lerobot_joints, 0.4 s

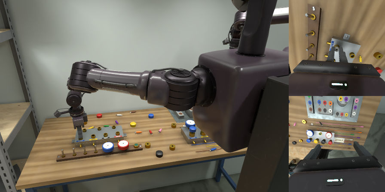R joints -12 133 26 117 -75 40 137, 405 -313 344, 0 0 -100, 0 -100 0, 110. L joints 95 54 -125 59 -64 18 9, 529 498 61, 0 0 -100, 100 0 0, 14. Torso joints 772. Base. Camera -369 511 673, 84 -34 -42, -38 -93 1
{"right_j1.pos": -12.2, "right_j2.pos": 132.6, "right_j3.pos": 25.6, "right_j4.pos": 117.0, "right_j5.pos": -75.3, "right_j6.pos": 40.1, "right_j7.pos": 136.9, "right_grip.pos": 100, "left_j1.pos": 94.7, "left_j2.pos": 53.9, "left_j3.pos": -125.0, "left_j4.pos": 59.4, "left_j5.pos": -63.5, "left_j6.pos": 17.7, "left_j7.pos": 8.7, "left_grip.pos": 13, "t1.pos": 772.0, "forward.pos": 0.0, "left.pos": 0.0, "turn_left.pos": 0.0}

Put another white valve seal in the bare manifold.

{"right_j1.pos": -12.2, "right_j2.pos": 132.6, "right_j3.pos": 25.6, "right_j4.pos": 117.0, "right_j5.pos": -75.3, "right_j6.pos": 40.1, "right_j7.pos": 136.9, "right_grip.pos": 100, "left_j1.pos": 94.4, "left_j2.pos": 53.4, "left_j3.pos": -125.0, "left_j4.pos": 58.6, "left_j5.pos": -63.5, "left_j6.pos": 18.2, "left_j7.pos": 8.5, "left_grip.pos": 8, "t1.pos": 771.9, "forward.pos": -0.1, "left.pos": 0.0, "turn_left.pos": 0.0}
